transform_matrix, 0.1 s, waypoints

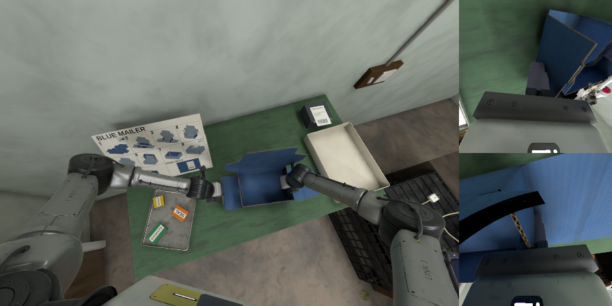R 445 -214 19, 0 0 -100, 35 -94 0, 2. L 331 88 52, 15 -39 -91, 32 -85 42, 0. Base. Head 13 69. Camera 215 13 883, 35 8 -93, 23 -97 0
right matrix: 0.935 0.354 -0.002 0.445 0.354 -0.935 -0.001 -0.214 -0.002 0.000 -1.000 0.019; gripper: 0.002
left matrix: 0.935 0.319 0.152 0.331 0.354 -0.849 -0.393 0.088 0.003 0.422 -0.907 0.052; gripper: 0.000
base: 0.000 0.000 0.000
head: 0.230 1.200

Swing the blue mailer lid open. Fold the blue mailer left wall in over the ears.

right matrix: 0.934 0.358 0.011 0.443 0.358 -0.934 0.001 -0.212 0.010 0.003 -1.000 0.017; gripper: 0.000
left matrix: 0.936 0.321 0.145 0.336 0.352 -0.857 -0.375 0.071 0.004 0.402 -0.916 0.072; gripper: 0.040
base: 0.000 0.001 0.000
head: 0.220 1.193
